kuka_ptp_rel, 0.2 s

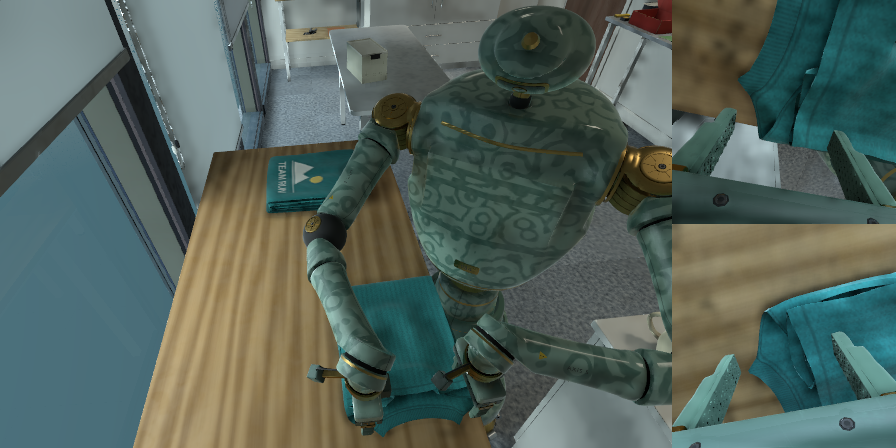R joints 71 9 -69 66 102 -120 -35, 539 -67 855, -7 -5 -100, -80 -60 9, 82. L joints 71 31 -84 108 105 -107 60, 405 93 853, -7 -5 -100, -76 -65 9, 82. Torso joints 318. Base. Camera 810 76 1617, -61 -41 -68, -53 85 -4

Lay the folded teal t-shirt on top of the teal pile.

R: PTP_REL {A1 -0.03, A2 -0.93, A3 -0.24, A4 -1.95, A5 0.11, A6 -0.47, A7 -1.77}
L: PTP_REL {A1 -1.08, A2 0.18, A3 0.51, A4 -0.72, A5 -0.56, A6 0.78, A7 -3.16}
